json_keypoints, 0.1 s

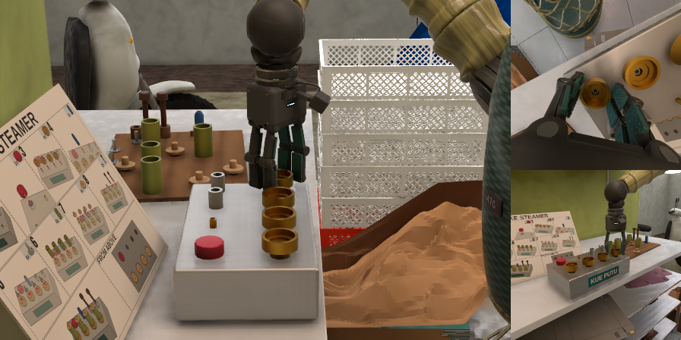R 512 -100 110, 0 0 -100, 80 59 0, 51. Camera 732 1112 581, -14 -92 -35, -99 16 -2
{"arm": {"points": [512.1, -99.7, 229.6, 483.3, -121.4, 109.7, 540.6, -79.1, 109.5]}}

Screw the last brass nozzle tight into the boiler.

{"arm": {"points": [511.8, -99.5, 229.6, 489.2, -118.6, 109.7, 534.1, -81.5, 109.5]}}
